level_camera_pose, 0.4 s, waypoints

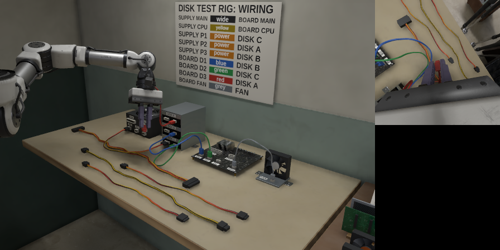R -148 398 1097, -1 89 -46, -89 -21 -40, 15. Base. Camera 549, 0 34 94, 100 0 0
R463599524499589454411479460015 B500500500

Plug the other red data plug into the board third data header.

R482598518486599491401486495000
